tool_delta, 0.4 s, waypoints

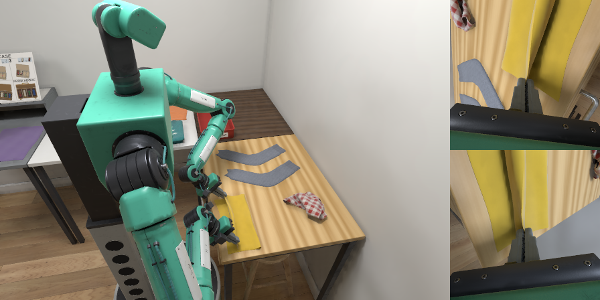R 35 898 582, 66 75 9, 73 -66 20, 2. L -13 895 812, 67 74 11, -71 68 -19, 3. Base. Camera 1739, 0 62 79, 100 1 0

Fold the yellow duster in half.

R502487509500500500518 L498515508500500500518 B500500500
